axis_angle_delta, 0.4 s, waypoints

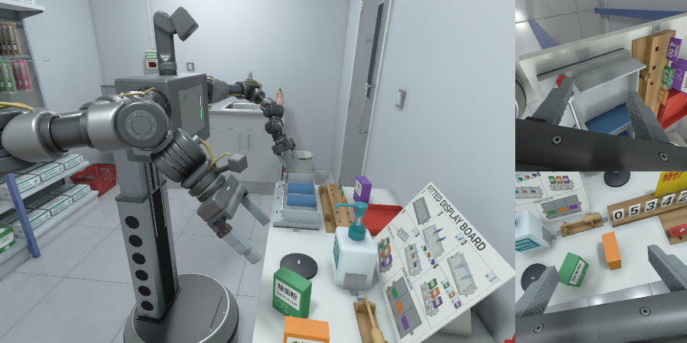R 473 -550 290, 70 0 -72, 0 -100 0, 110. L 486 372 95, 47 -14 -87, 83 -29 49, 66. Base. Camera 544 -998 607, -15 91 -38, 99 17 1

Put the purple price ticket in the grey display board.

right position: 0.0 0.0 0.0
left position: 10.6 -1.2 -0.1; rotation: 0.58 -0.09 -0.81 28.4
base: 0.0 0.0 0.0
